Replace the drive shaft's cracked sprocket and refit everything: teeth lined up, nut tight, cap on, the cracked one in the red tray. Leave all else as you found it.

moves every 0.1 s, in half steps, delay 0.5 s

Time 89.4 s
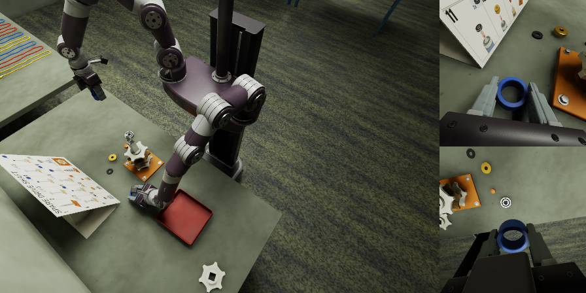C559 R373673420500600500420500560047e419566433 L406746333424557530537500593047e480656342

L504486500
L504470500499502502506
L510448503
L513428509500504500500
L519412524500508500500
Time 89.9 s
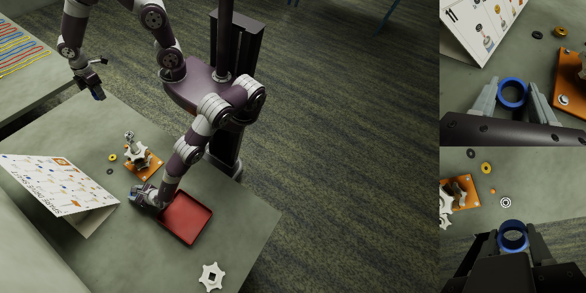C559 R373673420500600500420500560047e419566433 L406746333424557530537500593051e480656342

L524404540500514500500
L526402550501516498500
L529404553503518499500
L532408560502518501500
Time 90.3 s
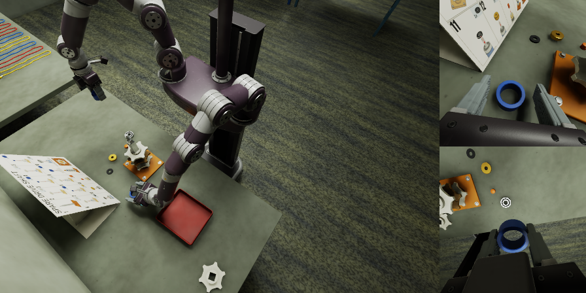C559 R373673420500600500420500560047e419566433 L407740333424557531537500593072e480650341

L536418569500520500500
L539440581501520498500
L539462590503518499500
L513488583502512501500
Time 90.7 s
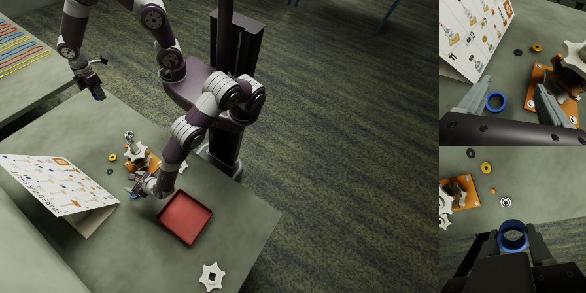C559 R373673420500600500420500560047e419566433 L411721340426557536544501590072e481629343

L484506570502508501500
L461518557
L456522545
L463520532
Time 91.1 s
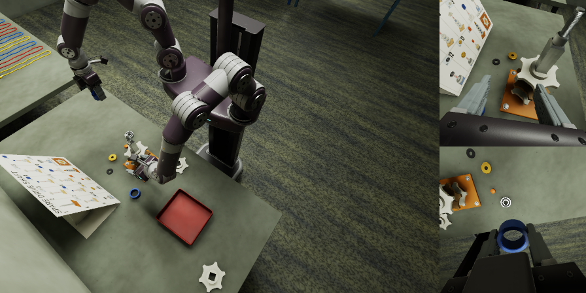C559 R373673420500600500420500560047e419566433 L418705354431558544555500584072e485612350

L475516521
L489512512
L497508505
L499506502
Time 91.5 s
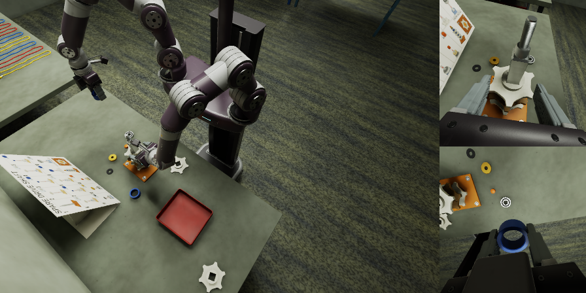C559 R373673420500600500420500560047e419566433 L416705369434557549560500580072e481611357

L499504502
hold
hold
L503498499500500500460
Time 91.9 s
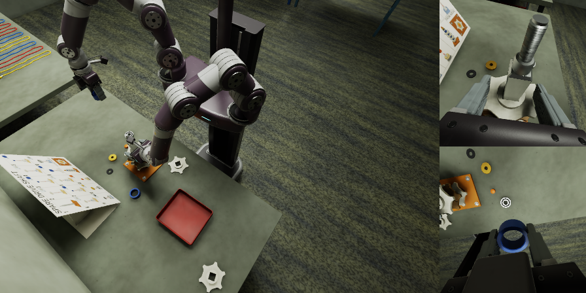C559 R373673420500600500420500560047e419566433 L410709374434557549560499580072e477616360

L503498499500500500460
L502498501500500500460
L502498501500500500490
L502496501500500500490
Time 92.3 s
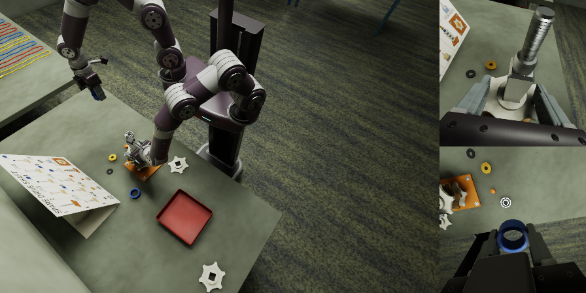C559 R373673420500600500420500560047e419566433 L409711375434557549560499580072e477617360

L504488500500500500490
L504476500
L504456500
L502440501
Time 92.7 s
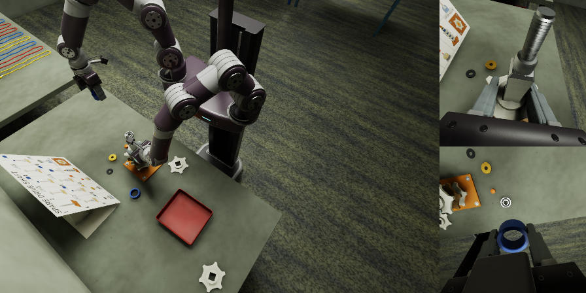C559 R373673420500600500420500560047e419566433 L409711375434557549560499580046e477617360

L502426501
L502420501
L502416501
L502416501
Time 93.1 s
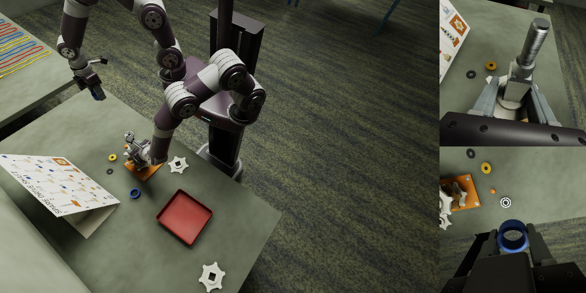C559 R373674420500600500420500560047e419566433 L409709375435557549560499580046e477615360

L502416501
L502420501
L502436501
L502458501
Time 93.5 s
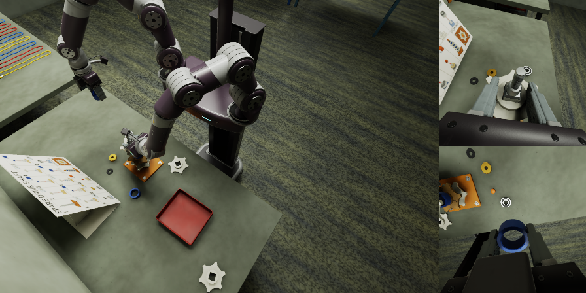C559 R373673420500600500420500560047e419566433 L409694374434558549559499580046e481603363

L502478501
hold
hold
hold
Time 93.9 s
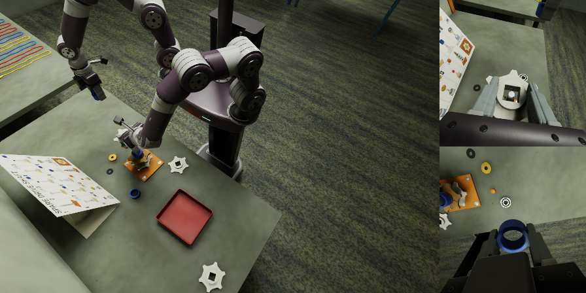C559 R373673420500600500420500560047e419566433 L409678374434558549559499580046e487591365

L504492488499498502500
L501488471499494502500
L498482447500490500500
L496480426500484500500
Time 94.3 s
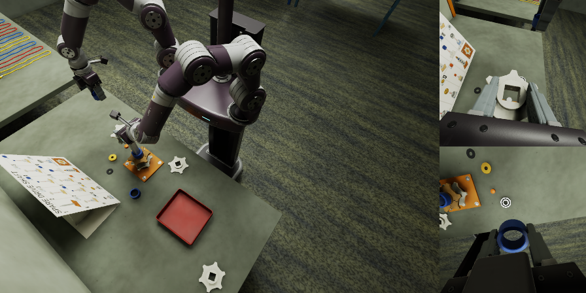C559 R373674420500600500420500560047e419566433 L409672375435557549560499580046e488588366

L494498409500478500500
L493524401500474500500
L494554407500474500500
L495572419499474502500
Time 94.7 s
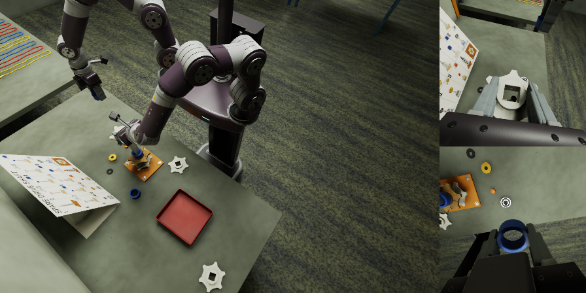C559 R373673420500600500420500560047e419566433 L409671371433557547558500582046e489587365

L496582426497474501500
L496584426498474499500
L498584427500474500500
L498584427500476500500
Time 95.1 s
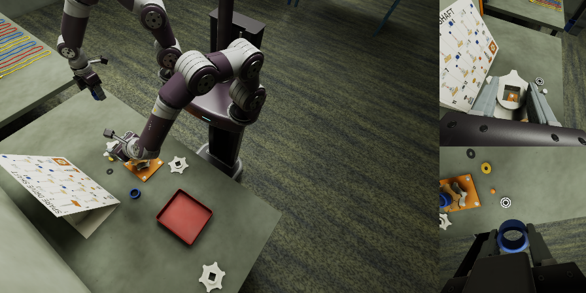C559 R373673420500600500420500560047e419566433 L407673351427557537544499590046e489589359

L498584427498476499500
L498584427497474501500
L499584428497474501500
L499584428498476499500
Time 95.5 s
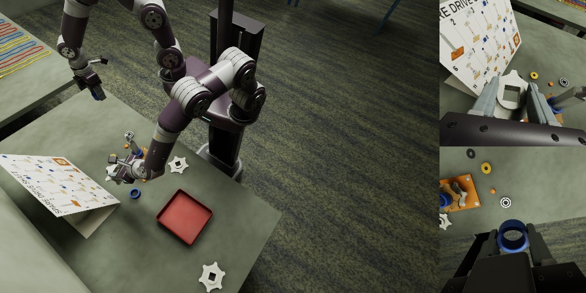C559 R373673420500600500420500560047e419566433 L405690335422557524528499596046e486602351

L498584427500476500500
L498584427500474500500
L499580432497476501500
L500576444497480501500
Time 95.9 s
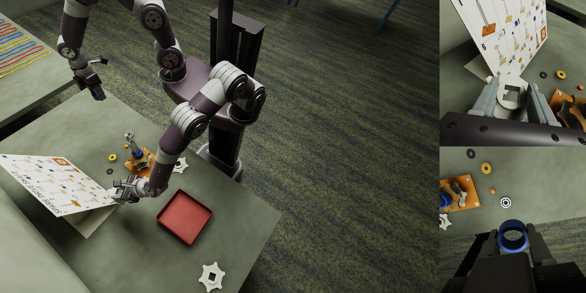C559 R373673420500600500420500560047e419566433 L404708320419557510511499599046e483619344

L502568462498486499500
L502558479500490500500
L502542492
L503528499
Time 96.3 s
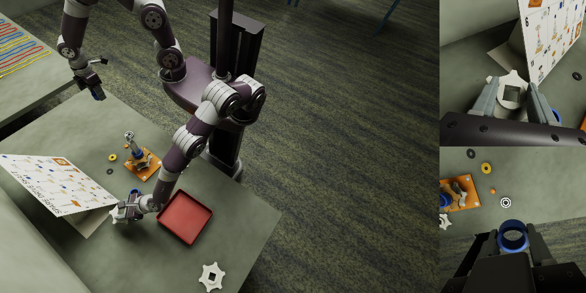C559 R373673420500600500420500560047e419566433 L403724306418558498497499600046e482638338

L502516501
L502510501
L504506502
hold
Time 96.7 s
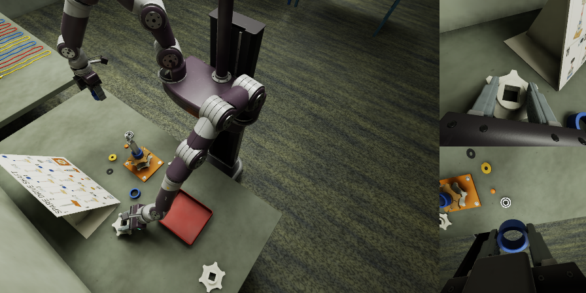C559 R373673420500600500420500560047e419566433 L403740297419558489486499599046e483655337

L504504502
hold
hold
hold
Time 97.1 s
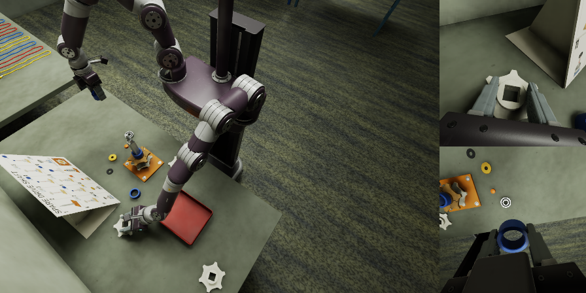C559 R373673420500600500420500560047e419566433 L403744297419558489486499599046e483660338

L504502502500500500517
L504496502500500500520
L504482502
L504468505500502500506
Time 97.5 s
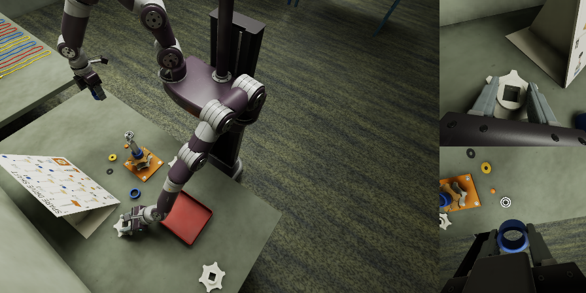C559 R373673420500600500420500560047e419566433 L403744297419557489486499599046e483661338

L511448517500506500500
L517434536500512500500
L523438568500522500500
L528450598500532500500
L532458611500538500500
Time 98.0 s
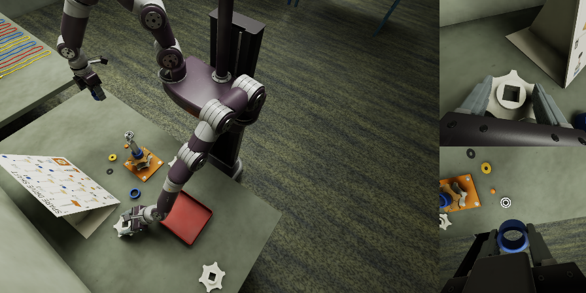C559 R373674419500600500420500560047e419566433 L403743297419557488486500599066e483659338

Re498502499 L533460614502540501500e500436513
L533460614503540499500
L533460614503540499500
L535460615502540501500
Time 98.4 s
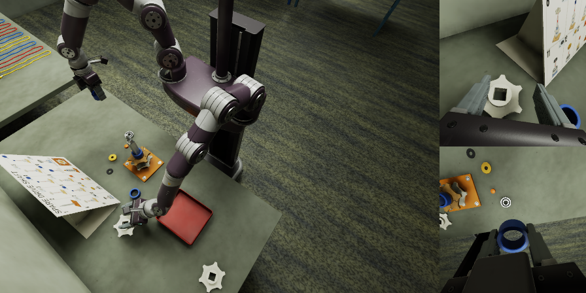C559 R373673420500600500420500560047e419566433 L405733302418557493491500600072e484644338

L535458615502540501500
L535458615502540501500
L531462613502540501500
L511478600502532501500
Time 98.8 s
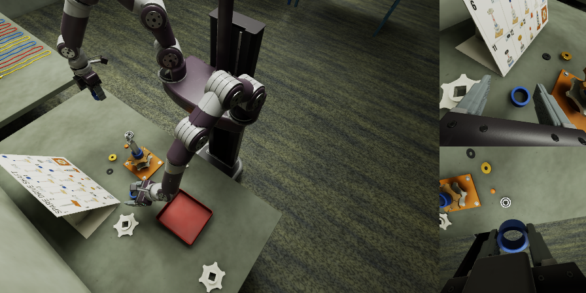C559 R373673420500600500420500560047e419566433 L412723327420558516520500598072e485630342

L488494584502522501500
L465510567
L453520552
L458522537500502500500
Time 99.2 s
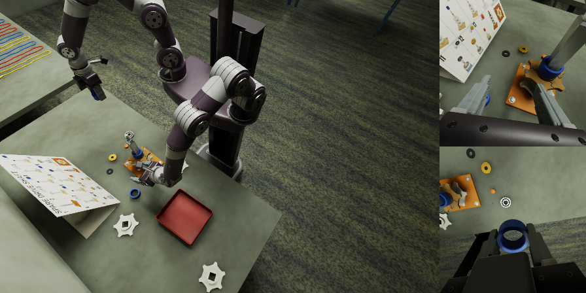C559 R373673420500600500420500560047e419566433 L418716347426558535543500591072e485619348

L472518524
L486514513
L495510506
L498506504
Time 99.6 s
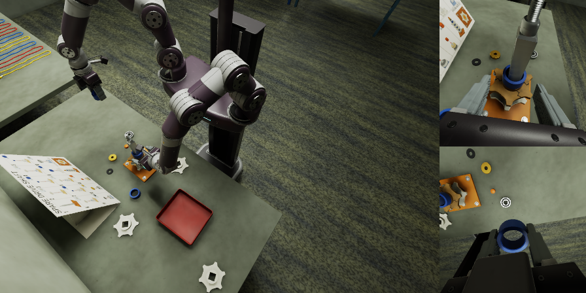C559 R373673420500600500420500560047e419566433 L417713368434557549559500581072e481618356

L499504502
hold
hold
L504498502500500500460
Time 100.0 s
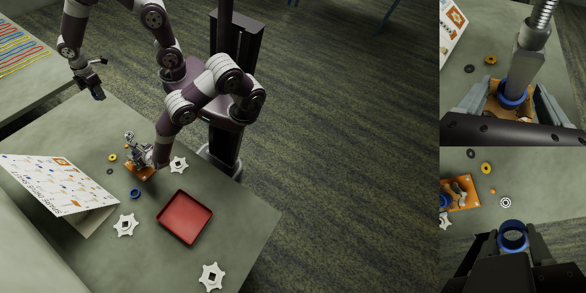C559 R373673420500600500420500560047e419566433 L410717374435557549560500580072e476623359

L504498502500500500460
L502498501500500500460
L503498499500500500490
L503496499500500500490
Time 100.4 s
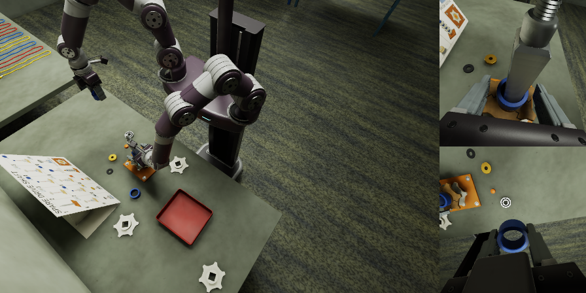C559 R373673420500600500420500560047e419566433 L409719375434557549560500580072e475624360

L503488499500500500490
L502476501
L504460502
L504446502
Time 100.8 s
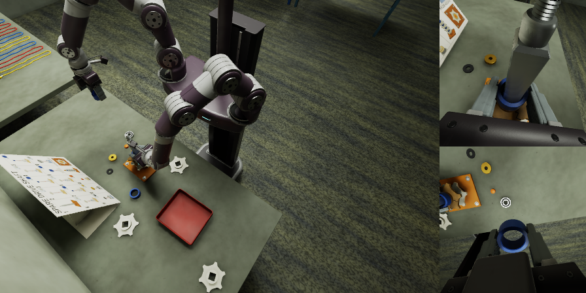C559 R373673420500600500420500560047e419566433 L409719375434557549560500580047e475624360

L502432501
L502424501
L502420501
L502420501
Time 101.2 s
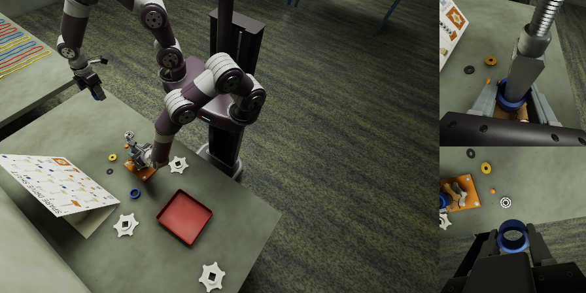C559 R373673420500600500420500560047e419566433 L409717374435557549560500580047e476622360

L502418501
L504420502
L502420501
L502426501
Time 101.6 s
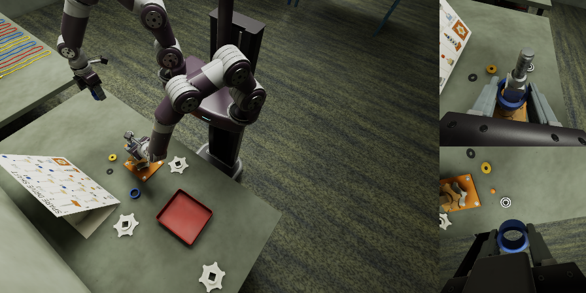C559 R373673420500600500420500560047e419566433 L409701375434558549560500580047e479611361

L502442501
L504462500
L503480499
hold
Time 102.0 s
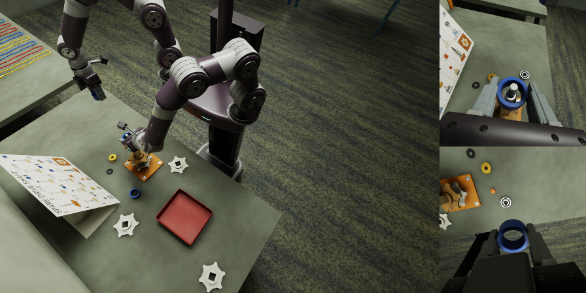C559 R373673420500600500420500560047e419566433 L409687375434558549560500580047e484598364

hold
hold
L515498497
L531498489
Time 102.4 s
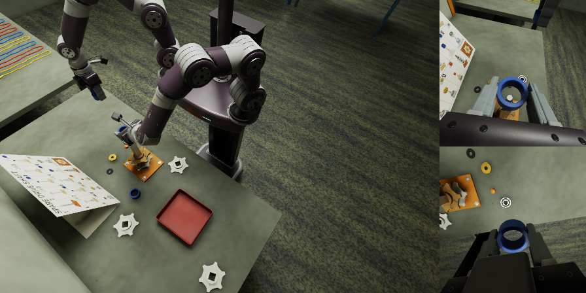C559 R373673420500600500420500560047e419566433 L409674374435557549560500580047e488589366

L554500479
L573504468
L587518462
L594536459
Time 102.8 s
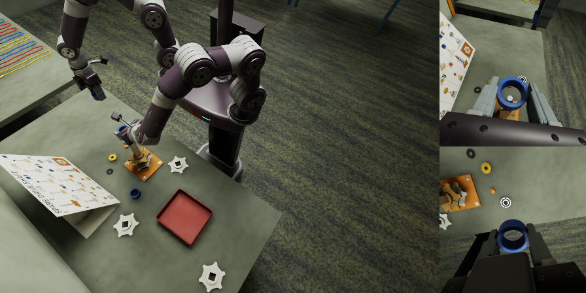C559 R373674420500600500420500560047e419566433 L409674374435557549560500580047e488589366

L590552461
L586562464
L584568465
L585568463
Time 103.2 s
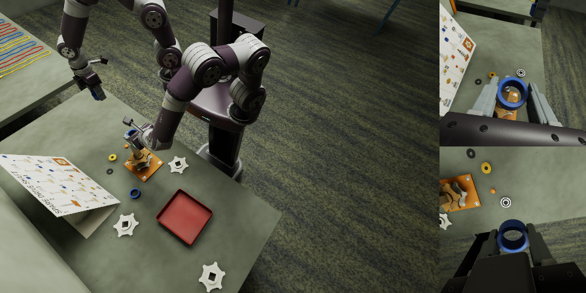C559 R373673420500600500420500560047e419566433 L421675369434557549560500580047e493587364

L585568463
L584570465
L584570465
L584568465498500499500
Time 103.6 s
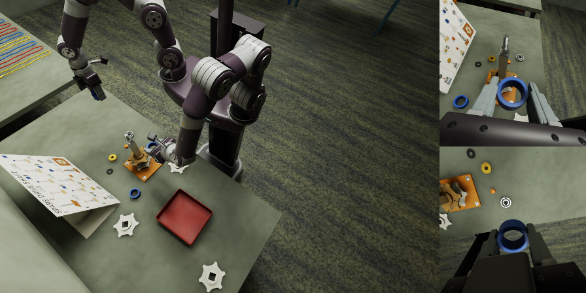C559 R373673420500600500420500560047e419566433 L440686361434557550560500580047e499591356

L584570465
L582570464
L584570465498500499500
L584570465
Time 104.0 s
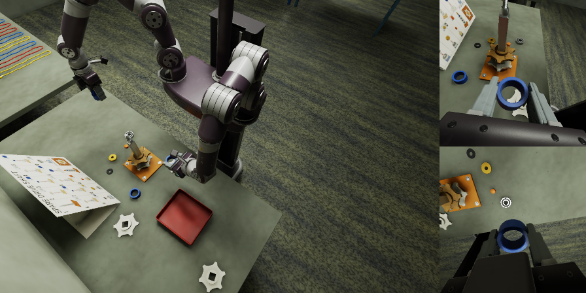C559 R373673420500600500420500560047e419566433 L457701353434556550560500580047e506602345

L584570465
L582568464
L578568466
L569566471
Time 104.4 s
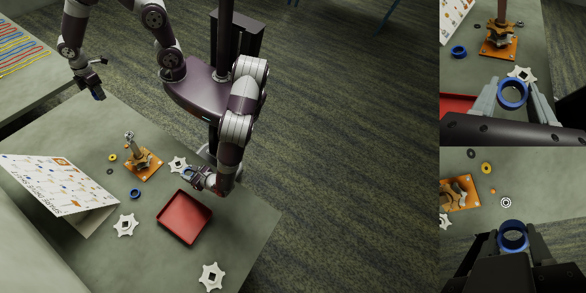C559 R373673420500600500420500560047e419566433 L472713347434556550560500580047e516614335

L550564478
L529558488
L513546498
L504534500
